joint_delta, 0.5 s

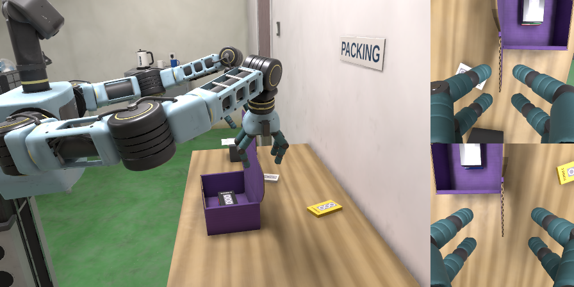R joints 98 37 -84 72 -78 91 -137, 576 -178 238, 5 24 -97, 99 -12 2, 59, tips 19 -37 131, 19 38 131, -19 38 131, -19 -38 131. L joints 91 20 -71 51 -89 99 -154, 608 132 238, 0 -24 -97, -99 10 -2, 21, tips 19 18 131, 19 -19 131, -19 -19 132, -19 18 132. Torso joints 650. Base. Camera 322 -915 548, 18 93 -33, 97 -21 -7

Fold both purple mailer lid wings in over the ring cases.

R464503490521481456507471t500514500i500484499m500484499r500516499 L463506490529491463512501t500500500i500500500m500500500r500500500 B500500500
